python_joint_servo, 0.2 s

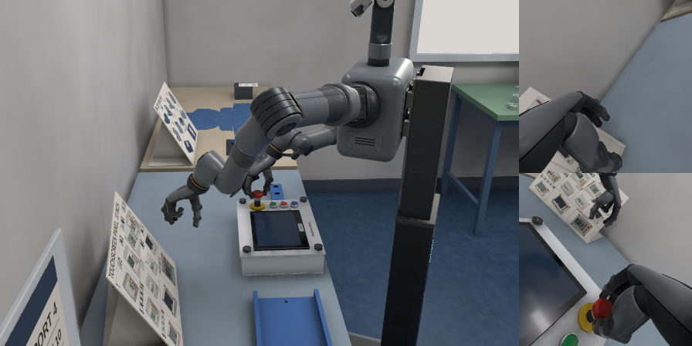R joints 20 34 -65 124 8 -69 40, 403 39 129, 2 0 -100, 77 64 1, 31, tips 17 22 123, 26 69 125, 6 69 125, -14 42 56. L joints 80 91 -124 119 16 -28 97, 521 330 152, -1 0 -100, -100 0 1, 57, tips 16 -10 124, 27 -83 125, 6 -83 125, -13 -40 66. Torso joints 762. Base. Camera -180 1557 928, 32 -85 -41, -93 -36 1
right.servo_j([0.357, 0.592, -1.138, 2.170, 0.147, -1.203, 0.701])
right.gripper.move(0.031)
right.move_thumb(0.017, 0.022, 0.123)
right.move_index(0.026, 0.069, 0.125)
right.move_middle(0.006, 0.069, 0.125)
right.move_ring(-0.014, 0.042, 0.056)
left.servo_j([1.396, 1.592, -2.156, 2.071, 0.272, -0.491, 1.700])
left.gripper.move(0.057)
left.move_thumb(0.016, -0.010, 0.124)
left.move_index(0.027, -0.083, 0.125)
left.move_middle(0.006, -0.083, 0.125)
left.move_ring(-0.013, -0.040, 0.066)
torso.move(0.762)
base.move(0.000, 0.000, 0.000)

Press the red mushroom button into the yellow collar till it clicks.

right.servo_j([0.356, 0.591, -1.138, 2.167, 0.146, -1.201, 0.701])
right.gripper.move(0.016)
right.move_thumb(0.018, 0.036, 0.121)
right.move_index(0.026, 0.063, 0.123)
right.move_middle(0.006, 0.063, 0.123)
right.move_ring(-0.013, 0.042, 0.056)
left.move_index(0.026, -0.084, 0.125)
left.move_middle(0.006, -0.084, 0.125)
